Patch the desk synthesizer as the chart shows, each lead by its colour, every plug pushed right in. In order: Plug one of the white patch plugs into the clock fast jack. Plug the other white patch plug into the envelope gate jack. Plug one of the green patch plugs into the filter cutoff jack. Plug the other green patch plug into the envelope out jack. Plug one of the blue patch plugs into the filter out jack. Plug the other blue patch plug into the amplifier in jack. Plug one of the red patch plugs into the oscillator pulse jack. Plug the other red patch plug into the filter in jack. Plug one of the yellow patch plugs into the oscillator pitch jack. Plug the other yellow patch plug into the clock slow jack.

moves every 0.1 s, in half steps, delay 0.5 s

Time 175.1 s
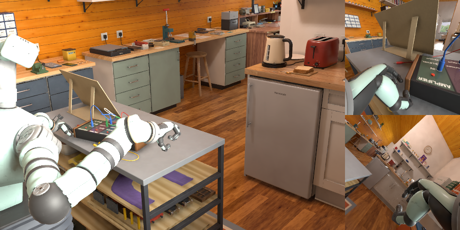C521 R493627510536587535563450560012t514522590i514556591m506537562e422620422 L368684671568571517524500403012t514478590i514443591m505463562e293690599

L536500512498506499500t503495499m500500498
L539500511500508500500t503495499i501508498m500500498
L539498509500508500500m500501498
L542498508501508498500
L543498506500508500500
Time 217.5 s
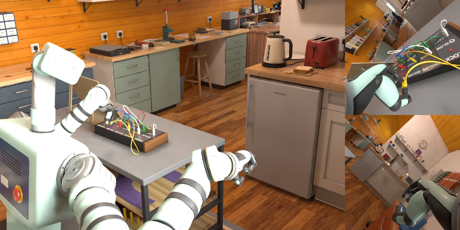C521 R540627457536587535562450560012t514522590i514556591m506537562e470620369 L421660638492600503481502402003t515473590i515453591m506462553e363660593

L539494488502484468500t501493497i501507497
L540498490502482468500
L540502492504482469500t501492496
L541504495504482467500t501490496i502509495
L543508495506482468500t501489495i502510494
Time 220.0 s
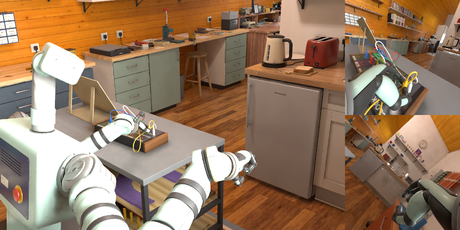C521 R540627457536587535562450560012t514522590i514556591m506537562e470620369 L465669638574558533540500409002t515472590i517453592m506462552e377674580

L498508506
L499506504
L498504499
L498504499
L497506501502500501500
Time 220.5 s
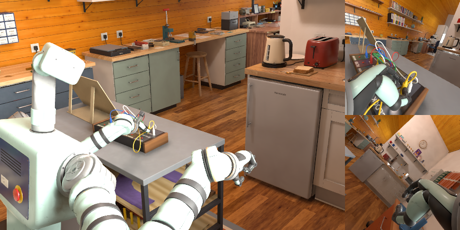C521 R540627457536587535562450560012t514522590i514556591m506537562e470620369 L465669638574558533540500409002t515473591i515453592m506462552e377674580

L496504500507500505500
L494502500513500511500e493494508
L494502500515500512500t501490495i502509494m500500501
L493502502513500511500t500488494i502511493
L493500502508500507500t500487493i502512492
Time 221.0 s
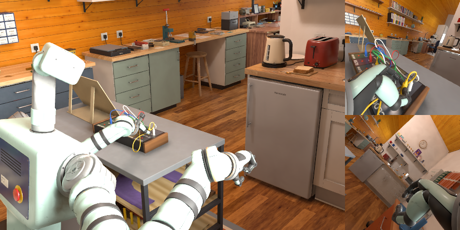C521 R540627457536587535562450560012t514522590i514556591m506537562e470620369 L465671638574558533540500409002t515473591i515453592m506462552e377674580

Lt499485492i502513492
Lt500483491i502514491
Li502514490
hold
Lt499482490
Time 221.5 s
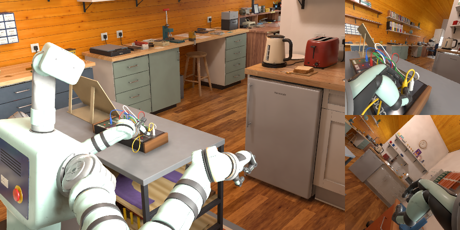C521 R540627457536587535562450560012t514522590i514556591m506537562e470620369 L464672638569561539540512409002t517473591i516454592m506462553e375673581

hold
hold
L498500499
L498502499
L498504499
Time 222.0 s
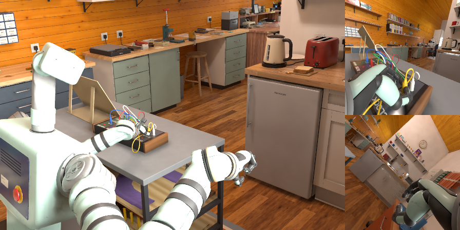C521 R540627457536587535562450560012t514522590i514556591m506537562e470620369 L464672639569561539540514409002t518473591i516454592m506462553e375673581

L497506501
hold
hold
L496500500
hold
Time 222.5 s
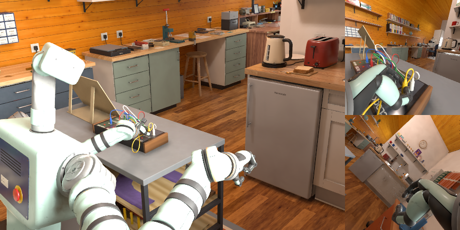C521 R540627457536587535562450560012t514522590i514556591m506537562e470620369 L464672638569561539540514409002t517473591i516454592m506462553e375673581

hold
Lt500480488i504517488
Lt500479487i504518487
L497502501t500478486i504519486
L497504501
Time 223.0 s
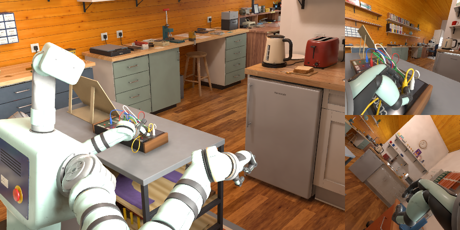C521 R540627457536587535562450560012t514522590i514556591m506537562e470620369 L464673638569561539540514409002t518473591i516454592m506462553e375674581

L497506501
L497510501
L497512501
L497514501
L497516501
L498516499
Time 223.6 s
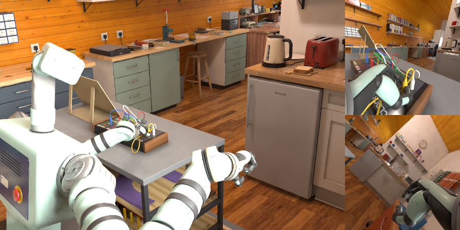C521 R540627457536587535562450560012t514522590i514556591m506537562e470620369 L464673638569561540540514409002t518473591i516454592m506462553e375674581

L500516500
L499518502
L499520502
L499522502
hold
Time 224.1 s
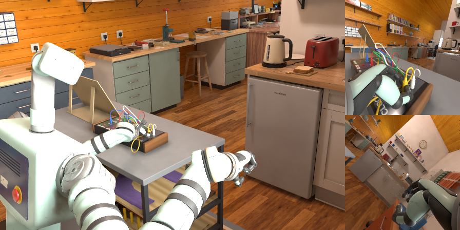C521 R540627456536587535562450560012t514522590i514556591m506537562e470620369 L464674638569560540540514409001t520472591i516454592m506462553e375674580

L499518502
hold
hold
L497506501t496482490i503517488
L497498501500500500500t495491495i502508494m500501504
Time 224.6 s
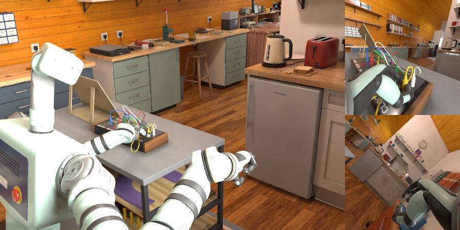C521 R540627456536587535562450560012t514522590i514556591m506537562e470620369 L464675638569560540540514409000t522471590i516453592m506462553e375674580

L497496501t493501499i499497498m500502507
Lt494505501i498492500m500500505
L498492499499500504500t495504501i496491500m500500505
L501490498495500507500t495503500i497493501m500500504
L501492496496500505500i499498500
Lt499500500
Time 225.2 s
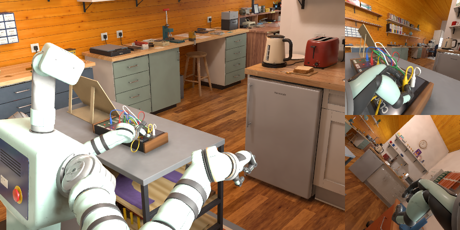C521 R540627457536587535562450560012t514522590i514556591m506537562e470620369 L464675638569560540540515409001t522472590i519453592m506463555e374675580

Li500501500
hold
hold
L497492501t500496500i500505500e500494506
L498488499e502494507
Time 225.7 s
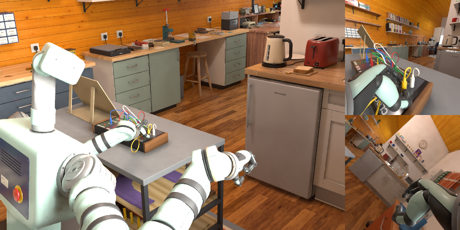C521 R540627457536587535562450560012t514522590i514556591m506537562e470620369 L464674638567564539539514409010t513476590i514444591m506464562e376674580

Lt500496500i500505500
Li501505500
Lt500502500i500505500
Lt501497497i501505497m500500499
L497498501t501489494i502511494m500500497
Lt502483491i503514490
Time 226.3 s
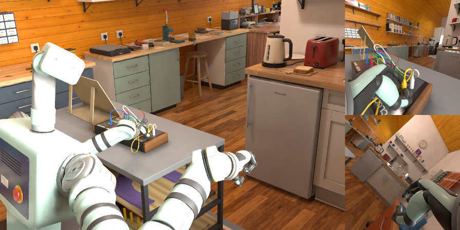C521 R540627457536587535562450560012t514522590i514556591m506537562e470620369 L464673638567564539539514409005t514474591i515448592m506464562e376673581

Lt502484492i503514492m500500497
Li503514491m500500497
Lt502483491
Lm500500497
Lt502481489i503516489
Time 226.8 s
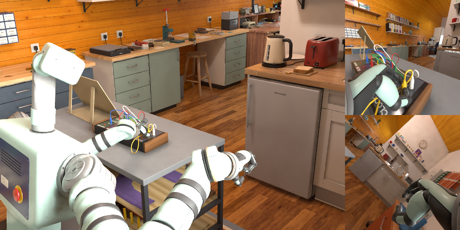C521 R540627457536587535562450560012t514522590i514556591m506537562e470620369 L464673638567564539539514409002t515473590i515453591m506464561e376673581

Lt502479487i504518487m500500497
hold
L498500499t503478486i504519486m500499498
L498504499
L498510499
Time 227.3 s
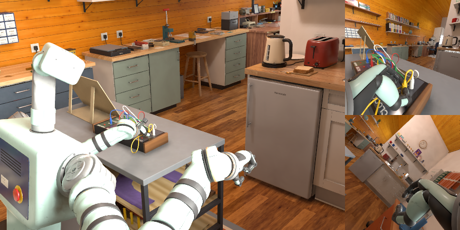C521 R540627457536587535562450560012t514522590i514556591m506537562e470620369 L464673638567564539539514409002t515473591i516453591m506464557e376673581

L498516499
L500522500
L502524501
L502526501
L500524500
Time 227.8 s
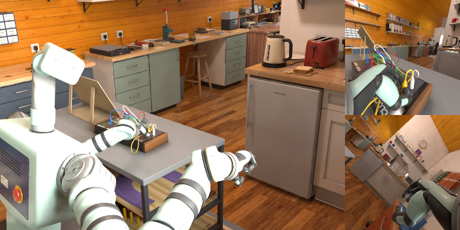C521 R540627457536587535562450560012t514522590i514556591m506537562e470620369 L464673638567564539539514409002t516473591i516453592m506463553e376673581

L500516500
hold
hold
hold
L500506500500500500500t498482489i504517488
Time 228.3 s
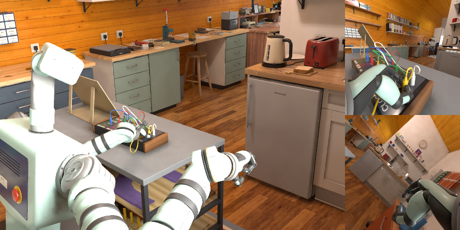C521 R540627457536587535562450560012t514522590i514556591m506537562e470620369 L464676638567563539540514409001t520471590i516453592m506463553e376674580

L500498500t497492495i501507495m500500503
L500496500t495504499i499494499m500500505
L496492499t495509501i499489500m500500505
L480486490t494510502i498487501e485502500
L461476478t497506501i499492501m500500505e471506497
L443458469498500499500i500498500e465512490
L431442462496500500500t500500499e467516485
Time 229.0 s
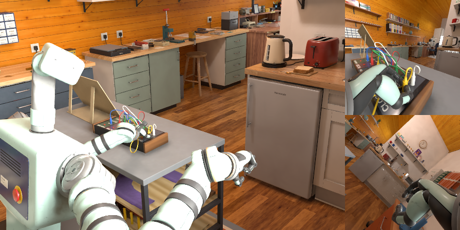C521 R540627457536587535562450560012t514522590i514556591m506537562e470620369 L464676638567563539539514409001t520472590i515453591m506463555e375675580

L426438458491498501500e478518480
L424440457487498501500e492518477
L421446456486498503500e503520471
L421454454485500505500e515524467
L432462460486500503500e525520469
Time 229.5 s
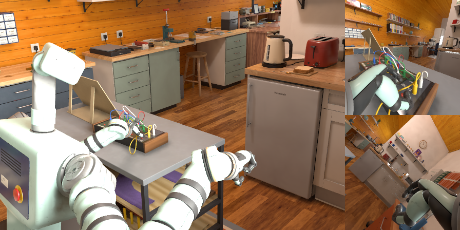C521 R540627457536587535562450560012t514522590i514556591m506537562e470620369 L455669632567563538539513409016t514481591i514441592m506463562e370676579

L443470469490500503500e530516473
L461480478495498502500e525508480
L477488489497498503500
L489492496
L494496498
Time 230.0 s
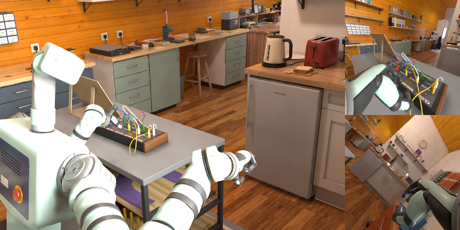C521 R540627457536587535562450560012t514522590i514556591m506537562e470620369 L434655620566568531539503408016t514480590i514441592m506463563e368682572

hold
hold
hold
hold
hold
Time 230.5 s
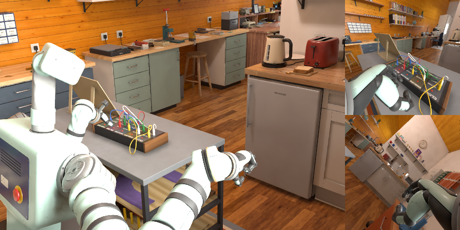C521 R540627457536587535562450560012t514522590i514556591m506537562e470620369 L427651616565571528540500408016t514480590i514441592m506463563e373684567

hold
hold
hold
hold
hold
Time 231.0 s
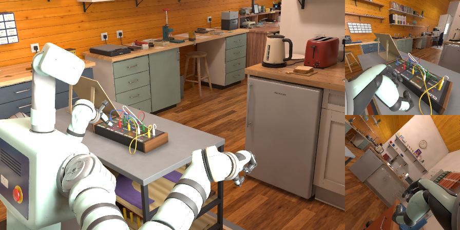C521 R540627457536587535562450560012t514522590i514556591m506537562e470620369 L427651616565571529540500408016t514480590i514441592m506463563e373684567

hold
hold
hold
hold
hold
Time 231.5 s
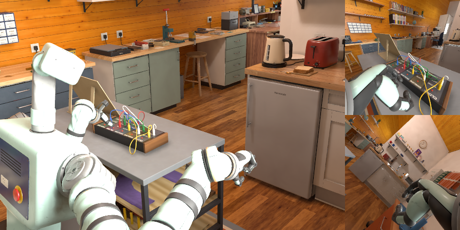C521 R540627457536587535562450560012t514522590i514556591m506537562e470620369 L427651616565571529540500408016t514480590i514441592m506463563e373684567

done
